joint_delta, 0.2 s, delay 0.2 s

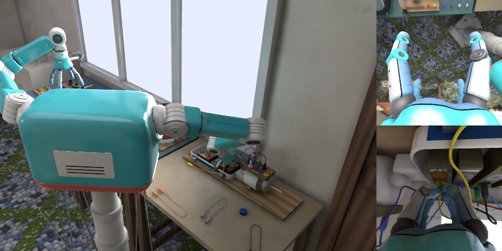R joints 23 76 -67 106 15 -65 69, 377 -552 79, 40 -51 -76, 90 10 42, 1, tips 0 -1 120, 6 0 123, 0 14 121, -12 0 120. L joints 78 62 -41 108 -77 115 -24, 405 260 474, 1 0 -100, 0 -100 0, 126, tips 0 73 123, 73 0 123, 0 -73 123, -73 0 123. Torso joints 569. Base. Camera -930 -368 1046, 86 4 -50, 5 -100 2

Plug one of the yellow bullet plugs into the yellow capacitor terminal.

R495476495464492518498499t500528473i460500454m500463466r535500466 L504493496493497502500500
